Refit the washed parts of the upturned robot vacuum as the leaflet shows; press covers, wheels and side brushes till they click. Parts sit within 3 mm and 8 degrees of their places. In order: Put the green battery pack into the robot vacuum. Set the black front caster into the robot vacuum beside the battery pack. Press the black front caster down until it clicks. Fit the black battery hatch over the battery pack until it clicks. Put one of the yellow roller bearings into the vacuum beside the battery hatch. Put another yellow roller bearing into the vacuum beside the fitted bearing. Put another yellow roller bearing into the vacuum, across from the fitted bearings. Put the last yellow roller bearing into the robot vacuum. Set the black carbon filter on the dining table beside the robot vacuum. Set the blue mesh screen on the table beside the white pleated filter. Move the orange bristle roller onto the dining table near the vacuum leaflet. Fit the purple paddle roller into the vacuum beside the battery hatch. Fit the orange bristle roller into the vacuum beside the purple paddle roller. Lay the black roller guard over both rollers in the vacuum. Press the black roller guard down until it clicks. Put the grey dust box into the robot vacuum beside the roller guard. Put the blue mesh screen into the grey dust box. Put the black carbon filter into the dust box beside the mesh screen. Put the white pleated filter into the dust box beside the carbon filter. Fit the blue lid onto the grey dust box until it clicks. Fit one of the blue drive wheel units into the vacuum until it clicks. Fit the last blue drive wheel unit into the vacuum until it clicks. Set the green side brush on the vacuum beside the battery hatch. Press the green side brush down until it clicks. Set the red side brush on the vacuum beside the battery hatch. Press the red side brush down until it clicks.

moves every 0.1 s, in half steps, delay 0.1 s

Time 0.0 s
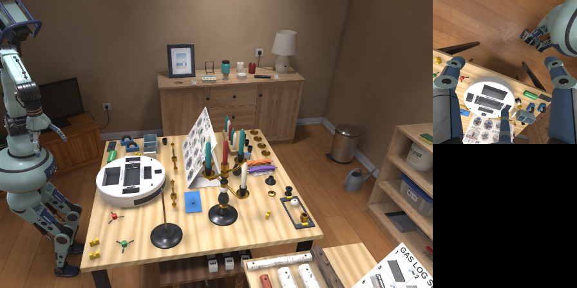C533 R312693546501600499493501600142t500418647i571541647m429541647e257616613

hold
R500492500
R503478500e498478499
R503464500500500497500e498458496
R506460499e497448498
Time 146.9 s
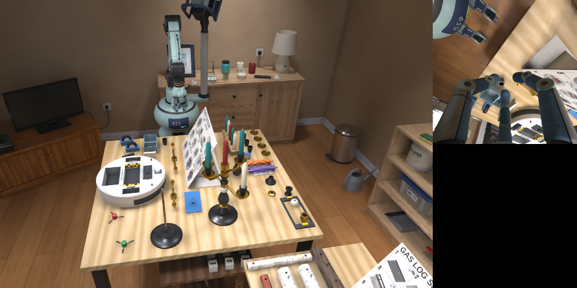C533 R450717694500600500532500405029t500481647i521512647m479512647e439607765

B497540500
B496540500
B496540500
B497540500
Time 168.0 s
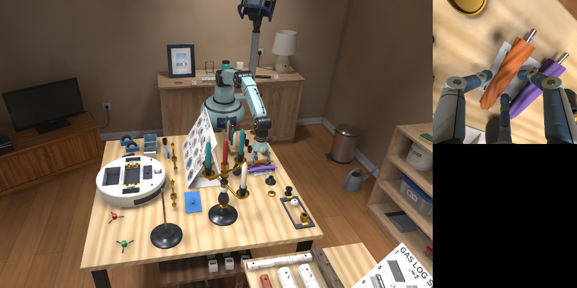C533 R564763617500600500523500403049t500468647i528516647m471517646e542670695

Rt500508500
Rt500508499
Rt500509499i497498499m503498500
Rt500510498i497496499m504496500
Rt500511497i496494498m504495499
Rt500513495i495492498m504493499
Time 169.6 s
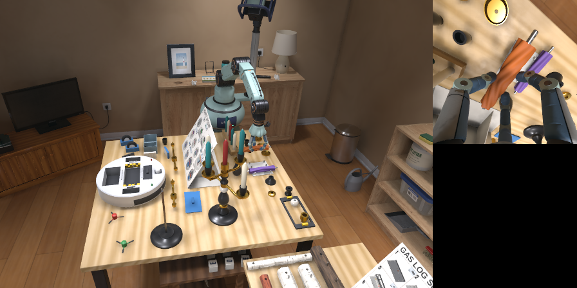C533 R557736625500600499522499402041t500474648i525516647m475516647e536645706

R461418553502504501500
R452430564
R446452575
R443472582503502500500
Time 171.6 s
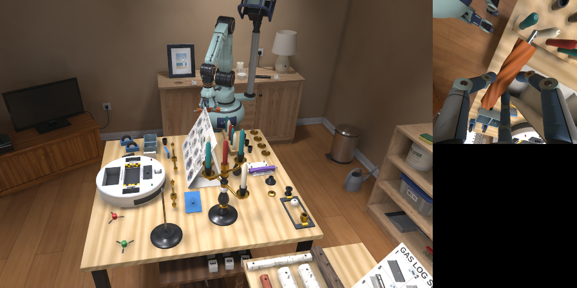C533 R484722698501600500511500401041t500474648i525516647m475516647e512608760

R418566481500504503500
R422574477
R424578473
R425578472499502502500
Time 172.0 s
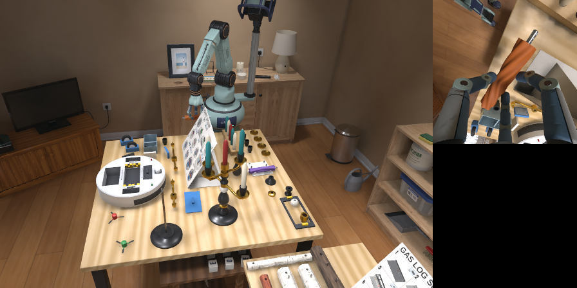C533 R467736694500600500510500400041t500474648i525516647m475516647e500615744

R425576472
R430576473499502502500
R439570475
R448564479499502502500
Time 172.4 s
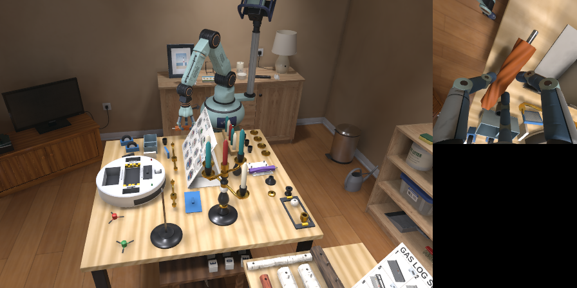C533 R451753689500600500508500400041t500474648i525516647m475516647e486626731

R463550486
R477538490
R489526494
R497520498
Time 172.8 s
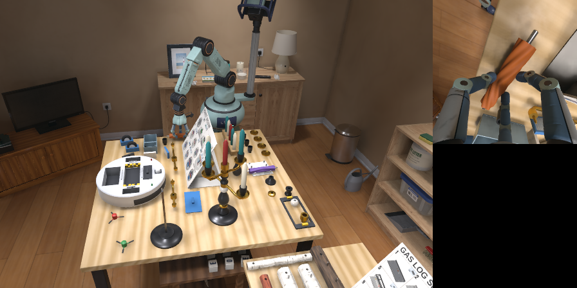C533 R444762686500600500507500400041t500474648i525516647m475516647e480633726

hold
R500502500
hold
hold
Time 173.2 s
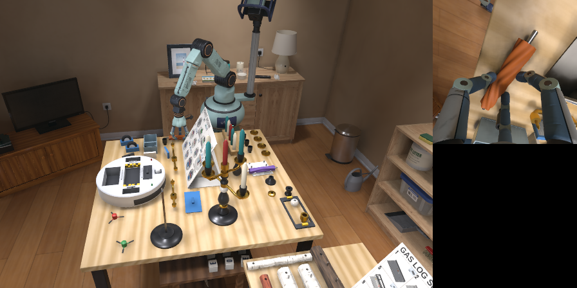C533 R444764686500600500507500400040t500474648i525516647m475516647e480633726

Rt500496499i505503500m495503500
hold
Rt500496498
Rt500495499i505503500m495503500
R500502500t500494500
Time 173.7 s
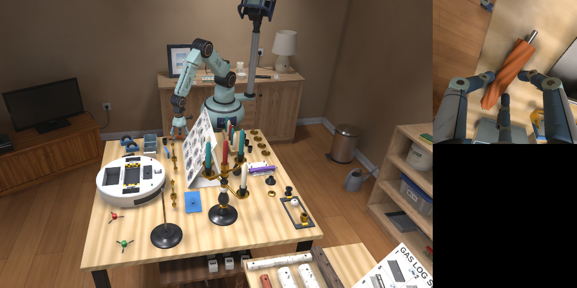C533 R444764686500600500507500400050t500470646i529519647m470518647e480633726

Rt500497501i502501500m498501500
Ri501499500m499500500
Rt500502500m500499500
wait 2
R500478500t500494500i501501500m499500500
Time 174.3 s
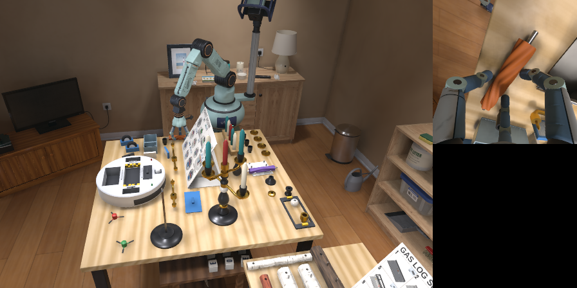C533 R444765686500600500507500400056t500467647i532519647m468519647e480634726

R502452501
R518432509
R539422518500498500500i501500500
R561426523497498500500
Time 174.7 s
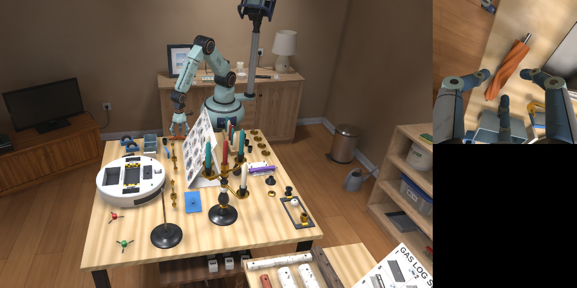C533 R447753687500600500508500400061t500462647i533520647m467519647e487625733

R577438528
R589444526498498499500
R594448523498496499500
R595452519
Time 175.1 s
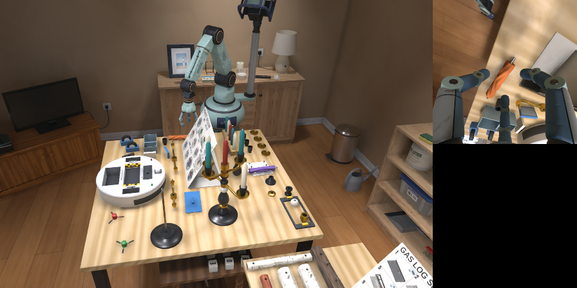C533 R464740693499600497509497400061t500461647i534519647m467519647e502614746

R596456514497498498500
R599458504497498498500
R601462495497498498500
R601466485497496498500
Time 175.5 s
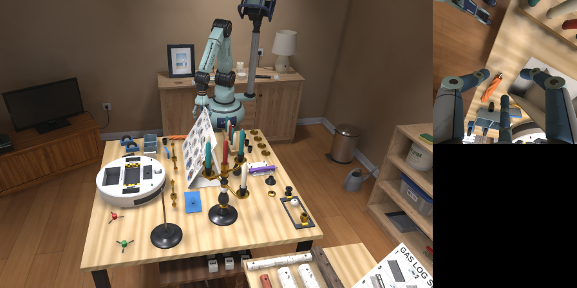C533 R486730695499600495511495401061t500461647i534519647m467519647e513609758

R600468479
R601470472497496498500
R600472467
R596476459495498496500
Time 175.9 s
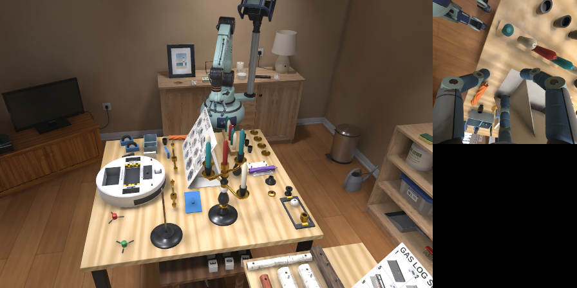C533 R507723690499600492513493401061t500461647i534519647m467519647e518608763

R594482449495496496500
R591490439497496498500
R586494430497496498500
R576502420495496496500
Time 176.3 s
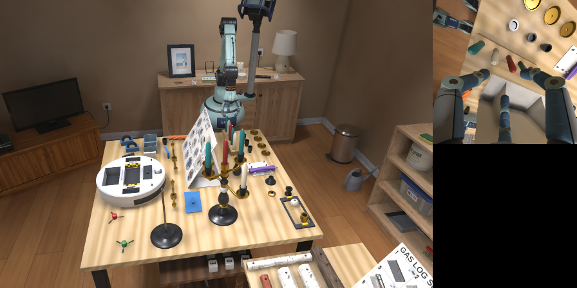C533 R527719679500600490516490402061t500461647i534519647m467519647e521609756

R568508414494498498500
R562512409494498498500
R557516405494496498500
R554520402
